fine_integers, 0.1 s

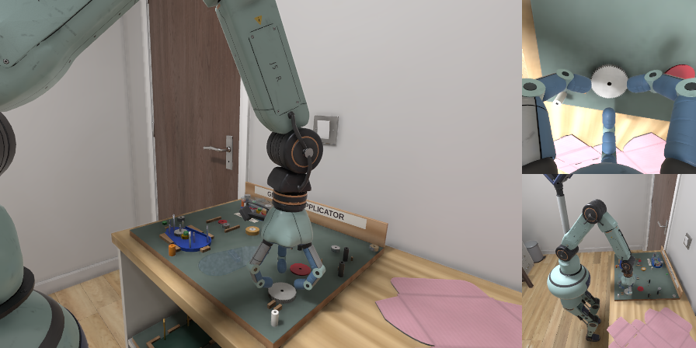R 386 -142 45, -1 1 -100, 95 -31 -2, 47, tips 0 -31 132, 28 16 133, -27 15 132. Base. Camera 15 -418 357, 72 66 -23, 68 -73 4
38609,-14170,4470,-25257,-18418,64,4684,0,-3134,13228,2759,1588,13268,-2695,1549,13231,0,0,0

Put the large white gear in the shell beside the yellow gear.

38609,-14105,4230,-25408,-18356,1,4725,0,-3128,13229,2748,1589,13276,-2687,1522,13219,-18,-1,0
